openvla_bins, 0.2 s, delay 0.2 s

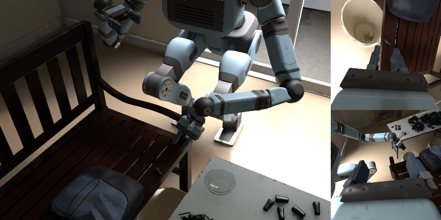R -155 -366 1475, 72 57 -41, -69 48 -55, 94. L 57 132 1366, -51 83 22, -79 -56 26, 30. Camera 1131, -4 -78 -63

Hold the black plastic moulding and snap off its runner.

128 128 128 128 128 128 255 111 146 136 119 155 129 80
